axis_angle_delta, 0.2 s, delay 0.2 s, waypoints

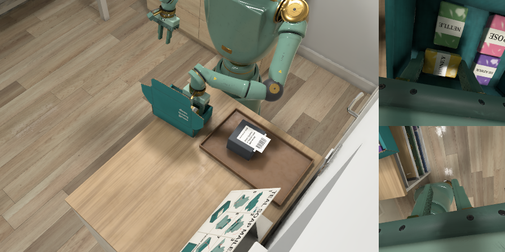R 369 -204 979, 21 0 -98, 0 -100 0, 36. L 510 85 830, 16 2 -99, 7 -100 0, 61. Base. Camera 1219 616 2061, -43 -34 -84, -64 77 2

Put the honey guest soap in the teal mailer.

right position: -0.1 0.1 -0.1
left position: 0.5 0.0 -0.8; rotation: -0.68 -0.72 0.16 0.2; gripper: 5.1
base: 0.0 0.1 0.0
